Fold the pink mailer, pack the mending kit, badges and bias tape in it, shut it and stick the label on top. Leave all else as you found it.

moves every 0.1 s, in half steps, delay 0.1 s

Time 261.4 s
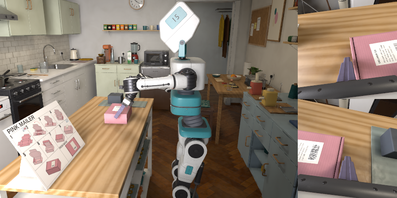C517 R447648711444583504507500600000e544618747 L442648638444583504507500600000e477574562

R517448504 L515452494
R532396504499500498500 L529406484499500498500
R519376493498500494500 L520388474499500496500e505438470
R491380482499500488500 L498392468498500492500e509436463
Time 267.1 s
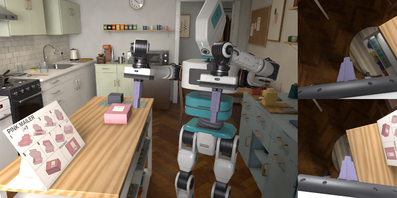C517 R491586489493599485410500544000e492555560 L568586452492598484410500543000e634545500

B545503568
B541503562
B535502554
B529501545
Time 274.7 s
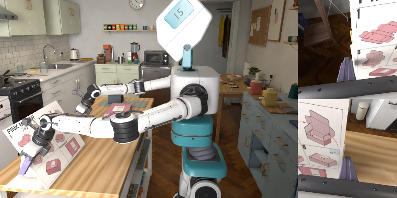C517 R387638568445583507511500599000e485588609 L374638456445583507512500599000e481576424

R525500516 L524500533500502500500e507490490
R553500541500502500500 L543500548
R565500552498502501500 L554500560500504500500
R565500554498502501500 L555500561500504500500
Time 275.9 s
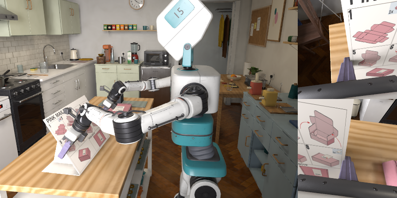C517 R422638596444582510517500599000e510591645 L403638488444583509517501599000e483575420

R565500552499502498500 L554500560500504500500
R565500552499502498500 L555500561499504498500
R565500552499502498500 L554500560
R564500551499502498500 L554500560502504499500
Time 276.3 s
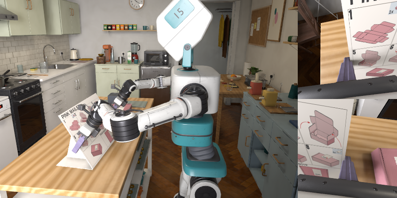C517 R436638608445583511519500598000e525588655 L415638500445583510519500598000e481576424

R565500552499504498500 L554500560
R565500552 L555500561499504498500e478502539
R563500553500502500500 L555500561499504498500e477500544
R562500551500502500500 L555500561500504500500e478502546
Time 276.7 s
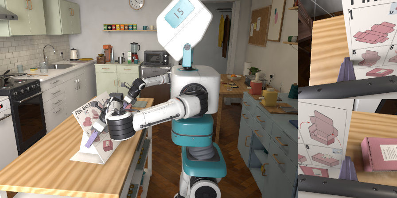C517 R452638622445583513522500598000e548578664 L428638515445583512522500598000e476577434

R564500551499502498500 L554500560500504500500
R562500549499502498500 L551500554
R541500542 L529500523
R517500532 L506500490
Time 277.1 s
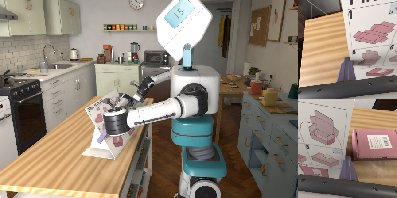C517 R465638633445583514524500597000e564566665 L439638526445583513524500597000e472578442

R505500517 L495502483
R502500506500502500500
L500500500500502500500
R501502502
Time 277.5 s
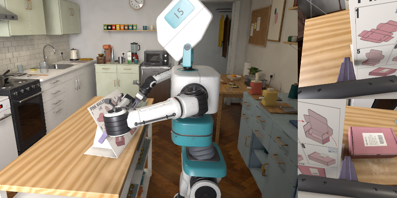C517 R467638636445583514524500597000e566564665 L439638524445583513524500597000e473578439

hold
hold
hold
R505492526500500500540 L493492475500500500540
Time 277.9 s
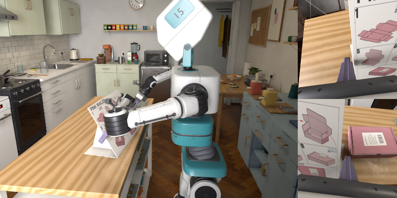C517 R467638636446583514524500597000e566565665 L439638524445583514524500597000e473578439

R511478547500500500540 L488480451500500500540
R517450547500500500540 L492452448500500500540
R520424540500500500540e554470485 L498424455500500500540e519454457
R517408532500500500540 L500408465499500498540e516446467
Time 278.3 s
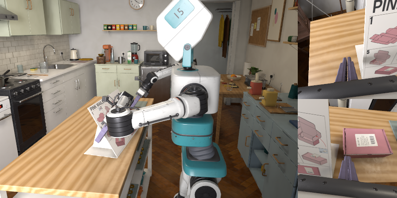C517 R469630645446583514524500597010e573559663 L437630514445583514524500597015e476575431

R515404523500500500529 L503402474499500498525e513448480
R511410516 L503410481e509454489
R509426510 L503426487e507464494
R505458505 L500456494e503478497
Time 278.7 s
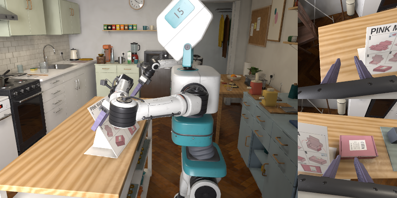C517 R473610650445583514524500597050e582555660 L438610509446583514524500597051e480564425

R501486502 L499486498
hold
hold
hold
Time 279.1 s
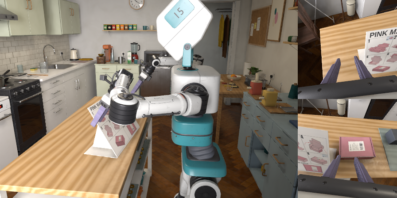C517 R473606650446583514524500597050e583555660 L438607508446583514524500597051e480561425

hold
hold
hold
hold
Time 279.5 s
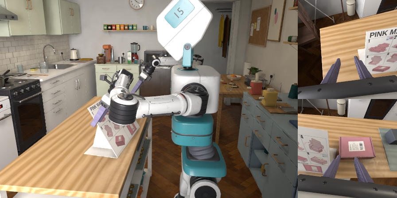C517 R473607650446583514524500597050e582555660 L438607508446583514524500597051e480561425

hold
hold
hold
hold
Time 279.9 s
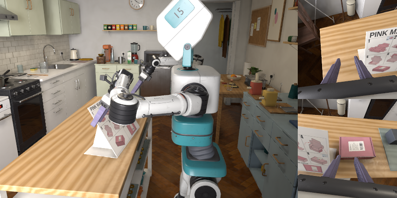C517 R473607650446583514524500597050e582555660 L438607508446583514524500597051e480561425

done
